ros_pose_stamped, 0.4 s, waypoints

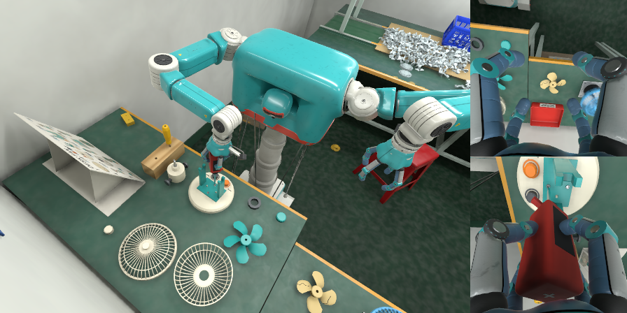R 401 -64 210, 1 -16 -99, 73 -67 12, 35, tips 0 -24 121, 25 0 122, 0 25 122, -24 0 121. L 262 397 367, -1 0 -100, -79 61 0, 72, tips 0 42 123, 43 0 123, 0 -43 123, -43 0 123. Base. Camera 833 255 901, -55 -31 -78, -57 82 8
right_pose: {position: {x: 0.4011, y: -0.0639, z: 0.2099}, orientation: {x: 0.913, y: 0.399, z: -0.029, w: 0.077}}
right_gripper: {position: 0.0352}
right_thumb: {thumb_x: 0.0000, thumb_y: -0.0240, thumb_z: 0.1214}
right_index: {index_x: 0.0247, index_y: 0.0000, index_z: 0.1219}
right_middle: {middle_x: 0.0000, middle_y: 0.0246, middle_z: 0.1218}
right_ring: {ring_x: -0.0241, ring_y: 0.0000, ring_z: 0.1214}
left_pose: {position: {x: 0.2625, y: 0.3965, z: 0.3674}, orientation: {x: 0.440, y: -0.898, z: 0.000, w: 0.004}}
left_gripper: {position: 0.0715}
left_thumb: {thumb_x: 0.0000, thumb_y: 0.0423, thumb_z: 0.1230}
left_index: {index_x: 0.0426, index_y: 0.0000, index_z: 0.1231}
left_middle: {middle_x: 0.0000, middle_y: -0.0426, middle_z: 0.1231}
left_ring: {ring_x: -0.0426, ring_y: 0.0000, ring_z: 0.1231}
base: {forward: 0.0000, left: 0.0000, turn_left: 0.000}

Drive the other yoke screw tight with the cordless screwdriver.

right_pose: {position: {x: 0.4006, y: -0.0642, z: 0.2030}, orientation: {x: 0.913, y: 0.399, z: -0.029, w: 0.078}}
right_gripper: {position: 0.0207}
right_thumb: {thumb_x: 0.0000, thumb_y: 0.0059, thumb_z: 0.1016}
right_index: {index_x: -0.0173, index_y: -0.0020, index_z: 0.0889}
right_middle: {middle_x: 0.0020, middle_y: -0.0164, middle_z: 0.0919}
right_ring: {ring_x: 0.0159, ring_y: -0.0020, ring_z: 0.0914}
left_pose: {position: {x: 0.2624, y: 0.3967, z: 0.3673}, orientation: {x: 0.440, y: -0.898, z: 0.000, w: 0.005}}
left_gripper: {position: 0.0713}
left_thumb: {thumb_x: 0.0000, thumb_y: 0.0426, thumb_z: 0.1230}
left_index: {index_x: 0.0422, index_y: 0.0000, index_z: 0.1234}
left_middle: {middle_x: 0.0000, middle_y: -0.0422, middle_z: 0.1234}
left_ring: {ring_x: -0.0422, ring_y: 0.0000, ring_z: 0.1234}
